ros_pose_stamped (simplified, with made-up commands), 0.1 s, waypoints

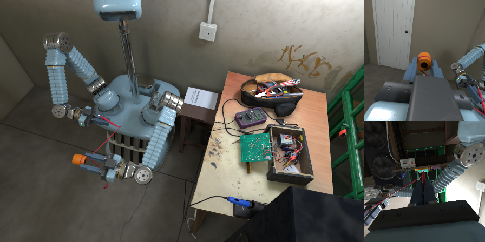R 319 18 752, -13 97 -18, -99 -14 -6, 8. L 592 109 902, 13 -98 17, -99 -13 0, 37. Camera 864 540 1729, -56 -14 -82, -29 96 4
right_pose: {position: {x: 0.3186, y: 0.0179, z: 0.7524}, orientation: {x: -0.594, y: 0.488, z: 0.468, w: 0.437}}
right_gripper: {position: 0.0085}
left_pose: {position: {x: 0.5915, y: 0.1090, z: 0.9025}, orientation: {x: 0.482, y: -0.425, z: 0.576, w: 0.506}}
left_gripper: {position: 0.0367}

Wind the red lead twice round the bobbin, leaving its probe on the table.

right_pose: {position: {x: 0.2962, y: 0.0227, z: 0.8245}, orientation: {x: -0.550, y: 0.533, z: 0.507, w: 0.395}}
right_gripper: {position: 0.0000}
left_pose: {position: {x: 0.6063, y: 0.0979, z: 0.8306}, orientation: {x: 0.486, y: -0.424, z: 0.576, w: 0.502}}
left_gripper: {position: 0.0271}
